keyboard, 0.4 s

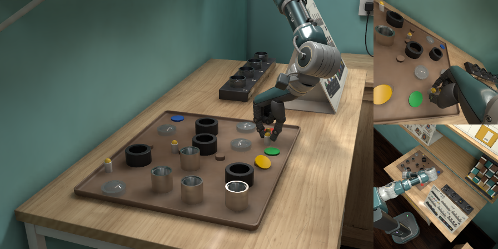R 178 462 1020, -1 100 0, -72 -1 70, 6, tips 15 31 124, 16 59 126, 6 44 75, -10 40 67, -21 39 60. Base. Camera 494, -1 39 92, 100 3 0

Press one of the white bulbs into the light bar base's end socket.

> x6 thumb 1 11 -4 index 2 -10 -5 middle 0 0 -3 ring 0 0 -3 little 0 0 -3
